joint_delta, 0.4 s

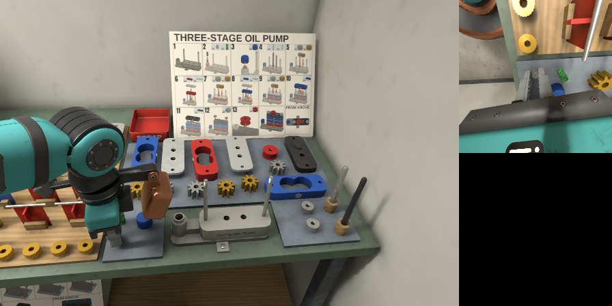R joints -7 -20 127 0 73 34, 438 45 25, 0 0 -100, 46 89 0, 13. Camera 337 -333 512, 57 53 -63, 71 -70 5

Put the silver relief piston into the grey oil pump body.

R495509469500523485496
